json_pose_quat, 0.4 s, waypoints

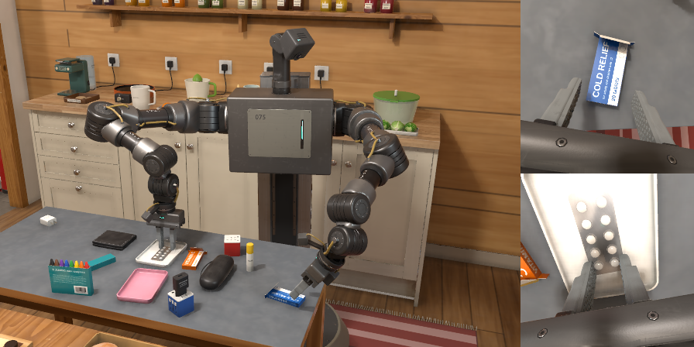R 401 -352 16, 0 0 -100, -13 -99 0, 29. L 632 84 47, -21 -53 -82, -93 38 0, 60. Base. Camera 1830 126 810, -93 -12 -35, -13 99 1
{"right": {"position": [0.401, -0.352, 0.016], "rotation": [0.001, -0.998, 0.066, -0.002], "gripper": 0.029}, "left": {"position": [0.632, 0.084, 0.047], "rotation": [0.248, 0.533, -0.791, 0.168], "gripper": 0.060}, "base": [0.000, 0.000, 0.000]}

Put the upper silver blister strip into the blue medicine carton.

{"right": {"position": [0.401, -0.350, 0.027], "rotation": [0.000, -0.998, 0.066, -0.001], "gripper": 0.026}}
